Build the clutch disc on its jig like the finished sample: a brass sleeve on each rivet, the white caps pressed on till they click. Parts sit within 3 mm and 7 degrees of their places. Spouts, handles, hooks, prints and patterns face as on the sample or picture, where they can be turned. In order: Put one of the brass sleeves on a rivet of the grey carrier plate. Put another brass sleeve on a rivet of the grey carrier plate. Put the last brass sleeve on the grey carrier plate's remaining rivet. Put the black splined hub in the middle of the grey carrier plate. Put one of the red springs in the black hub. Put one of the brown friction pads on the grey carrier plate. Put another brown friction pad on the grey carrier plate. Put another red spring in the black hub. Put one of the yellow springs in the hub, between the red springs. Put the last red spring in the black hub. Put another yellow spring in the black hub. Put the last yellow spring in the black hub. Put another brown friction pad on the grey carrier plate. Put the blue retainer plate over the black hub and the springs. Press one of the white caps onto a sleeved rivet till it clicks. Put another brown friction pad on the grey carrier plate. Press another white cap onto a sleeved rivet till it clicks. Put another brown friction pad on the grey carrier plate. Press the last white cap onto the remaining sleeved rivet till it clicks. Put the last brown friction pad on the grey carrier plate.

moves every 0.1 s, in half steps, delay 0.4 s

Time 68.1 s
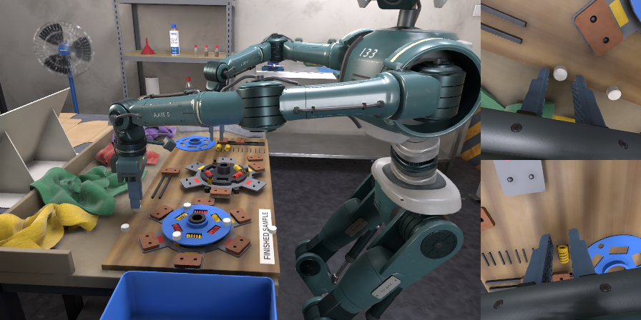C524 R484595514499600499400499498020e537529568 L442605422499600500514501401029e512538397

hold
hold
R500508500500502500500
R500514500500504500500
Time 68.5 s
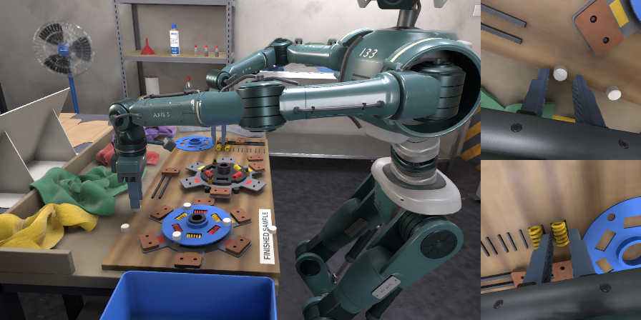C524 R484604522499600500400499504020e539532571 L442605422499600500514501401029e512538397

R500516500
R500512500
hold
R500502500
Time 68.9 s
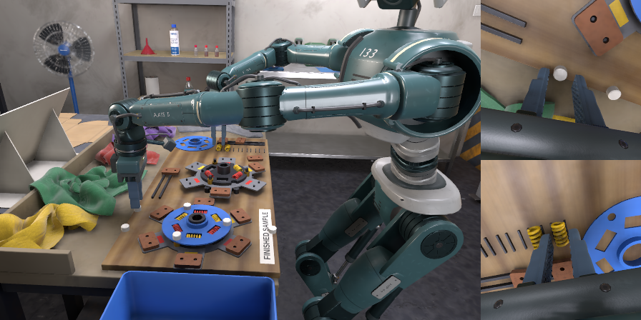C524 R484606523499600500400499506020e539533571 L442605422499600500514501401029e512538397

R500500500500500500480
hold
hold
hold
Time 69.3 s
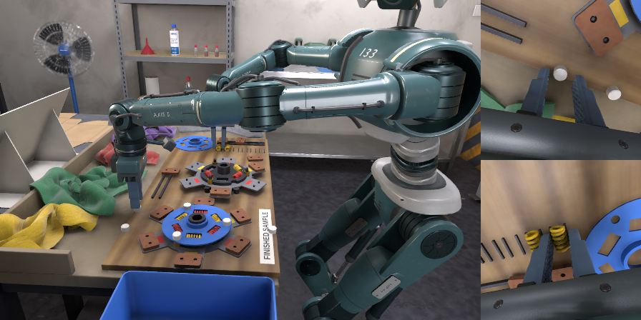C524 R484608523499600500400499506020e539534570 L442605422499600500513501401029e512538397

hold
hold
R500474498e498480500
R498448492500502500500
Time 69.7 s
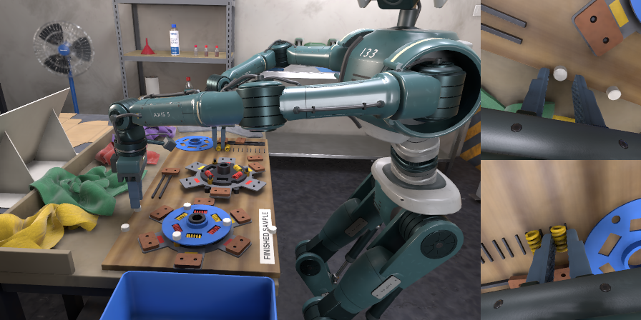C524 R484608523499600500400499506015e539534570 L442605422499600500513501401029e512538397

R499440468500510500500
R498448440500516500500
R498470418502522500500
R498492406500526500500
R496500402500528500500
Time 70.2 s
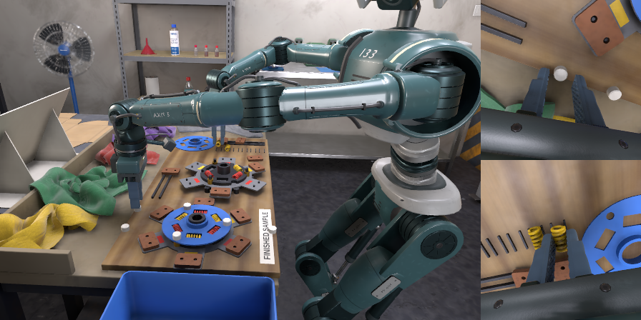C524 R484599519499600500400499509015e538529570 L442605422499600500514501401029e512538396

R496500402500528500500
R497500400498528500500
R498500402498528502500
R498500408500526502500
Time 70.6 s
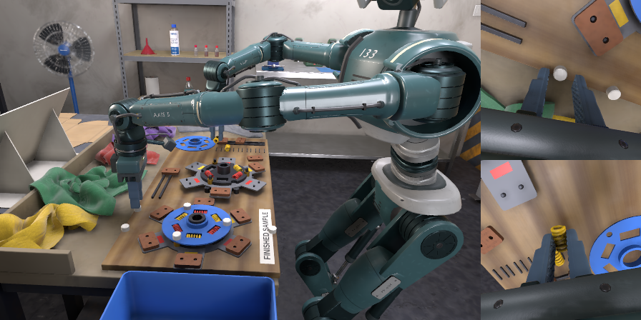C524 R483595500500600501404499528015e529528558 L442605422499600500514500401029e512538396

R498504418500522500500
R499520446500514500500
R499536476498506500500e493512476
R498526494498502502500
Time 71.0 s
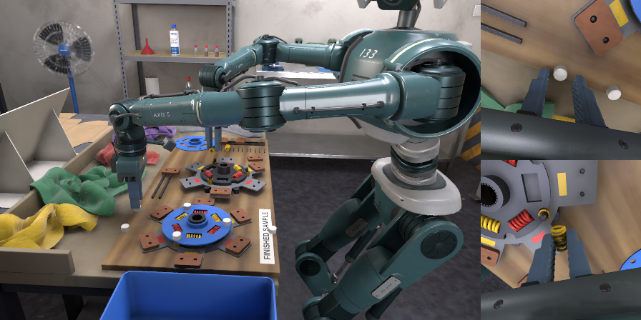C524 R483595478499600501412499548015e522529541 L442605422499600500513501401029e512538396

R500508498
R500500500500500500500
hold
R500500500
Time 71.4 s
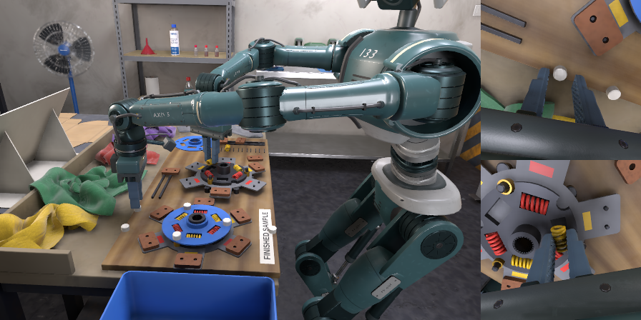C524 R482600470500600500416500554015e520531534 L442605422499600500514501401029e512537397

hold
R500502500500502500500
R500504502
R498508502
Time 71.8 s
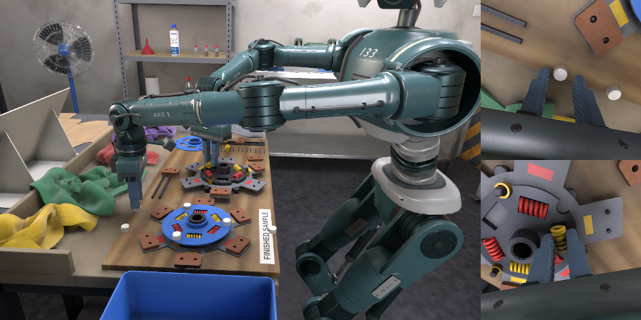C524 R482600470499600500416499554015e520531534 L442605422499600500513501401029e512538397

R500510500
R500510500
R500508500
hold
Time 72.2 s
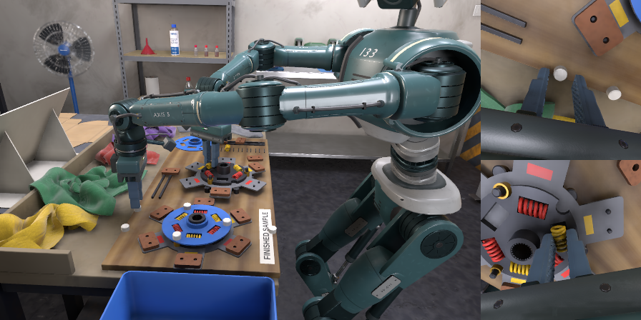C524 R482601471499600500416499554015e520531534 L442605422499600500513501401029e512537397

R500502500
hold
hold
R500500500500500498510
